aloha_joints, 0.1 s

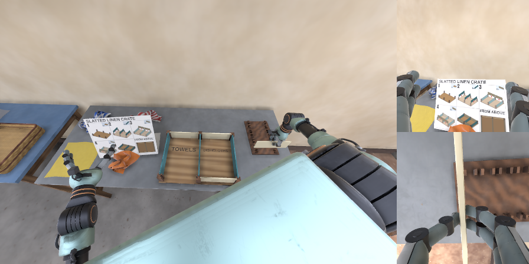R joints -6 56 56 63 -66 -4, 311 -670 145, -1 -1 -100, 90 -43 0, 1, tips 0 -10 144, 12 9 146, -12 9 146. L joints -25 15 128 1 -15 92, 509 249 434, 99 -11 -5, -11 -98 -17, 126, tips 0 75 145, 12 -74 147, -12 -74 147. Torso joints 931. Base. Head -25 55. Camera 116 -32 903, 52 -24 -82, -42 -91 0
[-0.443, 0.256, 2.241, 0.024, -0.259, 1.610, 1.00, 0.000, 0.075, 0.145, 0.012, -0.074, 0.147, -0.012, -0.074, 0.147, -0.110, 0.973, 0.983, 1.103, -1.159, -0.076, 0.01, 0.000, -0.010, 0.144, 0.012, 0.009, 0.146, -0.012, 0.009, 0.146, 0.931, 0.000, 0.000, 0.000, -0.437, 0.958]

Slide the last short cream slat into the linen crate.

[-0.442, 0.256, 2.241, 0.024, -0.261, 1.610, 1.00, 0.000, 0.075, 0.145, 0.012, -0.074, 0.147, -0.012, -0.074, 0.147, -0.228, 1.059, 1.133, 1.190, -1.157, 0.029, 0.00, 0.000, 0.016, 0.128, 0.012, -0.013, 0.135, -0.012, -0.014, 0.135, 0.931, 0.000, 0.000, 0.000, -0.434, 0.958]
